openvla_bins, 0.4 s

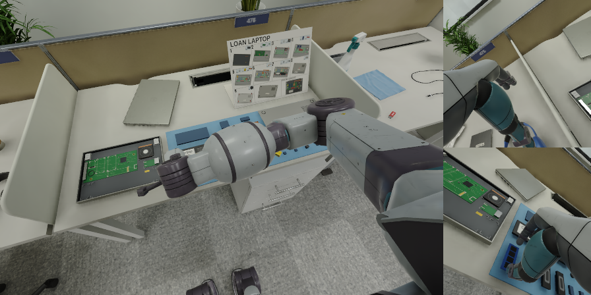R -158 99 686, 0 54 84, -28 -81 52, 30, tips 22 23 153, 22 93 155, 9 54 93. L -706 -11 491, 0 53 85, 29 81 -51, 119, tips 21 13 152, 30 -130 154, 6 -130 154. Base. Head -17 58. Camera 1431, 0 -53 -85

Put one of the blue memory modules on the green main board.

128 132 134 126 128 128 64 128 128 128 128 128 128 128 128 128 128 128 128 128 128 128 255 128 128 128 128 128 128 128 128 128 128 128 128 128 128
